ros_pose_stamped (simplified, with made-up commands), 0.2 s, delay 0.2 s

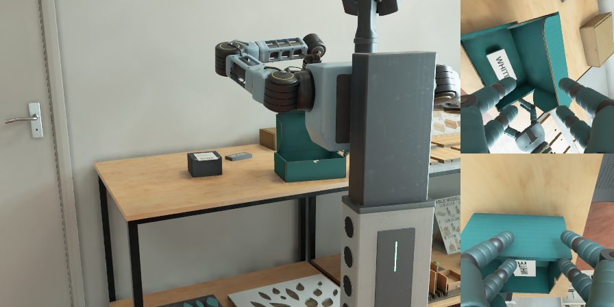R 484 -143 86, 0 47 -88, -100 -3 -2, 50, tips 19 -33 131, 19 33 131, -19 33 131, -19 -33 131. L 488 12 302, 53 -9 -84, 80 -27 53, 46, tips 18 31 131, 19 -31 131, -19 -31 131, -19 31 131. Base. Camera -1297 643 545, 96 -18 -23, -19 -98 -3
right_pose: {position: {x: 0.4835, y: -0.1432, z: 0.0856}, orientation: {x: -0.699, y: 0.673, z: 0.167, w: 0.177}}
right_gripper: {position: 0.0502}
right_thumb: {thumb_x: 0.0186, thumb_y: -0.0329, thumb_z: 0.1312}
right_index: {index_x: 0.0186, index_y: 0.0335, index_z: 0.1310}
right_middle: {middle_x: -0.0186, middle_y: 0.0331, middle_z: 0.1314}
right_ring: {ring_x: -0.0186, ring_y: -0.0325, ring_z: 0.1313}
left_pose: {position: {x: 0.4882, y: 0.0120, z: 0.3023}, orientation: {x: 0.774, y: 0.569, z: 0.194, w: 0.200}}
left_gripper: {position: 0.0457}
left_thumb: {thumb_x: 0.0183, thumb_y: 0.0309, thumb_z: 0.1309}
left_index: {index_x: 0.0186, index_y: -0.0310, index_z: 0.1312}
left_middle: {middle_x: -0.0186, middle_y: -0.0308, middle_z: 0.1309}
left_ring: {ring_x: -0.0186, ring_y: 0.0308, ring_z: 0.1312}
base: {forward: 0.0000, left: 0.0000, turn_left: 0.000}

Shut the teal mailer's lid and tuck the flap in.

right_pose: {position: {x: 0.4831, y: -0.1424, z: 0.0711}, orientation: {x: -0.701, y: 0.675, z: 0.165, w: 0.163}}
right_gripper: {position: 0.0504}
right_thumb: {thumb_x: 0.0186, thumb_y: -0.0331, thumb_z: 0.1312}
right_index: {index_x: 0.0186, index_y: 0.0329, index_z: 0.1317}
right_middle: {middle_x: -0.0186, middle_y: 0.0325, middle_z: 0.1324}
right_ring: {ring_x: -0.0186, ring_y: -0.0315, ring_z: 0.1323}
left_pose: {position: {x: 0.5724, y: -0.0078, z: 0.3074}, orientation: {x: 0.675, y: 0.702, z: 0.167, w: 0.154}}
left_gripper: {position: 0.0460}
left_index: {index_x: 0.0186, index_y: -0.0307, index_z: 0.1311}
left_middle: {middle_x: -0.0186, middle_y: -0.0316, middle_z: 0.1308}
left_ring: {ring_x: -0.0186, ring_y: 0.0315, ring_z: 0.1311}
base: {forward: 0.0001, left: -0.0001, turn_left: 0.000}
